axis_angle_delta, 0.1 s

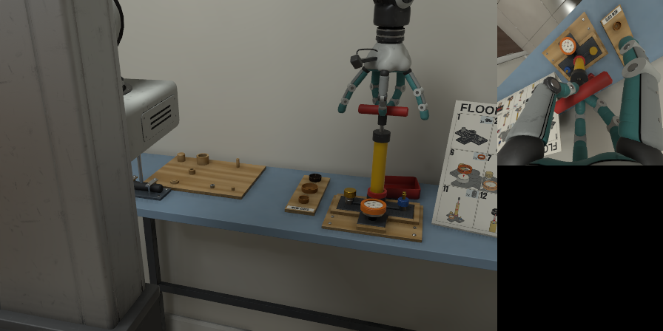R 568 -433 1028, 0 0 -100, 100 -8 0, 17, tips 0 -17 145, 90 -29 145, 8 13 145, -9 14 145, -90 -29 145. Base. Camera -592 -443 1356, 89 26 -38, 27 -96 -2

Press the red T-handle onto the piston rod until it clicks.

position: -0.2 0.2 -1.5; rotation: 0.72 0.69 0.03 0.5; gripper: 1.7; thumb: 0.0 3.5 -2.9; index: 0.0 0.0 0.0; middle: -1.9 -2.7 -2.5; ring: 1.8 -2.6 -2.3; little: 0.0 0.0 0.0
base: 0.0 0.0 0.0
